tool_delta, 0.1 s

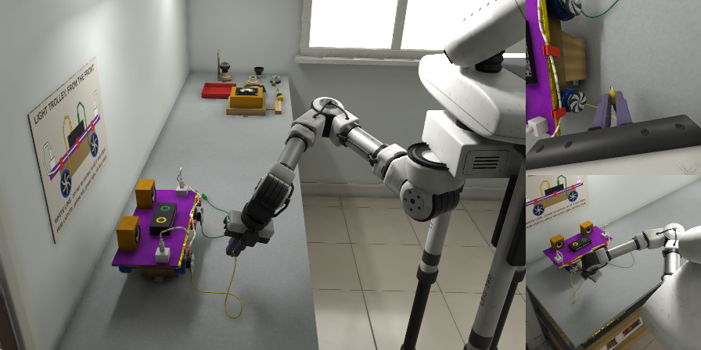R -56 759 1021, -40 89 22, 91 35 21, 10. Base. Camera 868, 1 47 88, 100 -2 0

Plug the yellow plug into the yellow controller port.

R524491473504480521490
